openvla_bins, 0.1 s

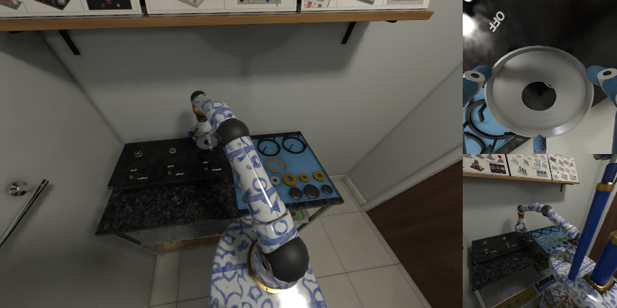R -137 -77 869, 2 64 76, -39 -70 60, 117, tips 0 -68 147, 57 32 147, -57 33 147. Base. Camera 757, 0 -65 -76

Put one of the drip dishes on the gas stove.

124 130 132 129 129 130 184 128 128 128 128 128 128 128 128 128 128 128 128
